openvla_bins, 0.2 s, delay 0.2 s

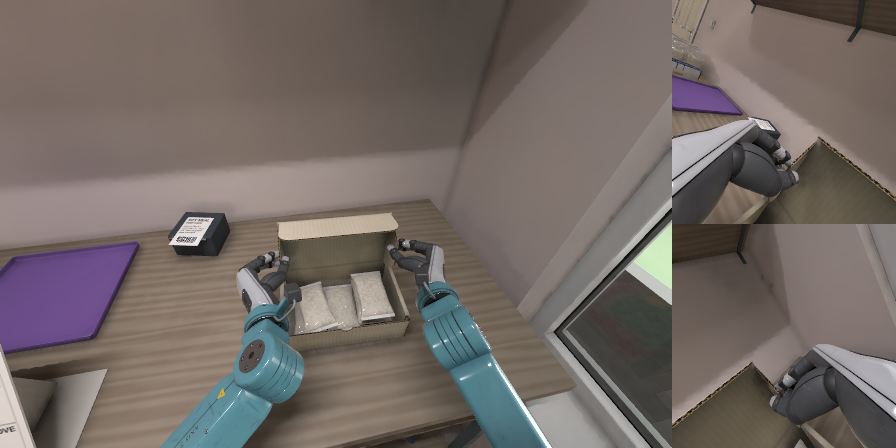R 121 48 575, -62 -26 74, 76 -43 49, 5, tips 16 40 123, 19 60 128, 4 59 127. L -108 73 551, 37 -37 86, 92 25 -29, 3, tips 17 -41 124, 22 -59 127, 3 -58 127. Base. Head -4 40. Camera 583, 0 -77 -64

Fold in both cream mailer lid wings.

128 134 127 128 129 128 0 128 128 128 128 128 128 128 128 128 129 133 127 128 128 128 0 128 128 128 128 128 128 128 128 128 128 128 128 128 128
